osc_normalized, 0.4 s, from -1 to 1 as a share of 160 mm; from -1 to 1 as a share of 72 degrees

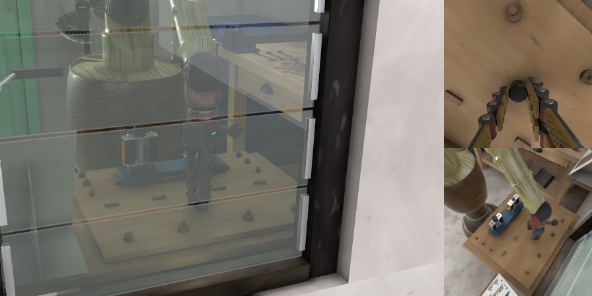R 686 -52 46, 0 0 -100, 60 -80 0, 27. Base. Camera 1772 -566 596, -83 43 -34, 45 89 2

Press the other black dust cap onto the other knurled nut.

[-0.013, 0.011, 0.105, 0.000, 0.000, 0.000, 0.99, 0.000, 0.000, 0.000]
